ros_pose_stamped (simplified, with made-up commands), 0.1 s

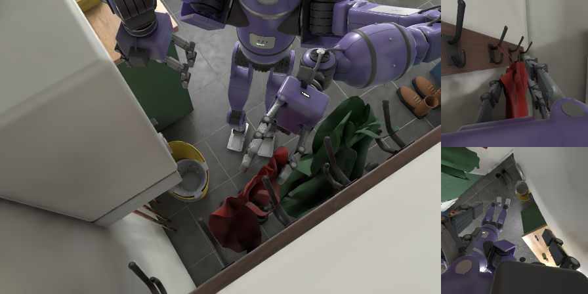R 406 -197 1550, 0 0 -100, 0 -100 0, 128. L 618 86 1699, 93 -25 27, -29 -95 11, 50. Camera 784 69 2281, -29 -11 -95, -22 97 -5
right_pose: {position: {x: 0.4062, y: -0.1969, z: 1.5504}, orientation: {x: -1.000, y: 0.000, z: 0.000, w: 0.000}}
right_gripper: {position: 0.1279}
left_pose: {position: {x: 0.6183, y: 0.0860, z: 1.6986}, orientation: {x: 0.601, y: -0.043, z: 0.783, w: 0.151}}
left_gripper: {position: 0.0499}

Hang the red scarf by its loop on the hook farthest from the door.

right_pose: {position: {x: 0.4064, y: -0.1975, z: 1.5502}, orientation: {x: -1.000, y: 0.000, z: 0.000, w: 0.000}}
left_pose: {position: {x: 0.6146, y: 0.0821, z: 1.6997}, orientation: {x: 0.604, y: -0.049, z: 0.779, w: 0.161}}
left_gripper: {position: 0.0498}
